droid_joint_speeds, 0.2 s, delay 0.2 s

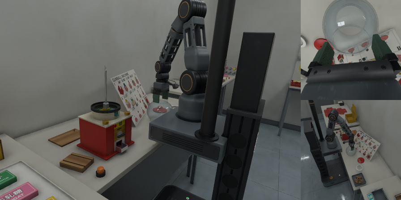R joints 28 8 142 0 31 -26, 305 -131 143, -1 1 -100, 3 100 1, 94. Torso joints 475. Base. Camera -221 855 464, 50 -82 -29, -85 -53 5

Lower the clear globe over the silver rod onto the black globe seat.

[0.00, 0.01, 0.00, 0.00, -0.01, 0.00, 0.07, 0.000, 0.000, 0.000, 0.00]
